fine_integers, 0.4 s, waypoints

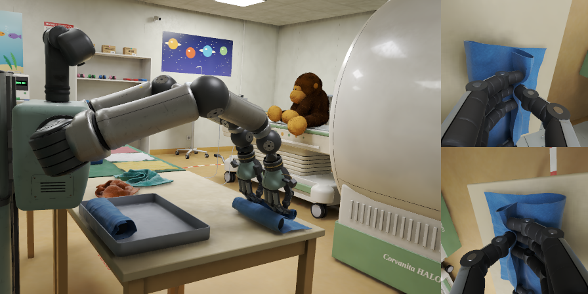R 729 -98 865, 33 8 -94, -92 -20 -34, 0, tips 0 -7 145, 23 -1 144, 0 9 147, -23 1 145. L 698 40 864, 32 7 -94, 92 20 33, 0, tips 0 8 145, 23 2 144, 0 -8 147, -23 -1 145. Base. Camera 109 -1158 1233, 34 93 -15, 94 -34 5
72866,-9790,86522,-22220,17883,-3090,0,0,-709,14483,2303,-102,14359,0,946,14726,-2303,97,14518,69794,4039,86382,18294,22610,3854,0,0,837,14476,2303,170,14358,0,-797,14741,-2303,-80,14497,0,0,0

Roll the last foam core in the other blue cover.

73074,-9817,86282,-22207,17877,-3108,0,0,510,13884,2303,-95,14382,0,-35,14410,-2303,-213,14390,69972,4086,86127,18278,22608,3866,49,0,-347,13873,2303,214,14335,0,173,14383,-2303,183,14355,7,-2,0
